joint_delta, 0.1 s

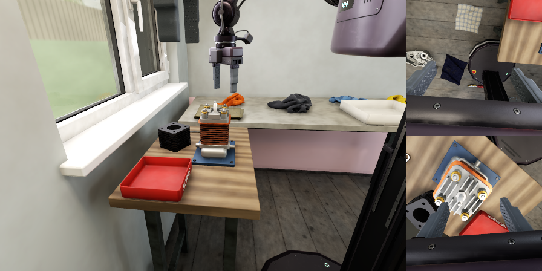R joints 122 44 -127 124 -67 11 123, 398 -186 257, 0 0 -100, -66 75 0, 74. L joints 143 45 -129 115 -78 33 151, 434 228 399, 0 0 -100, 0 -100 0, 110. Torso joints 838. Base. Camera 369 512 383, 14 -91 -40, -99 -14 -2

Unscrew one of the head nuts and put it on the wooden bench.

R480485509495505490448460 L500500500500500500500500 B500500500
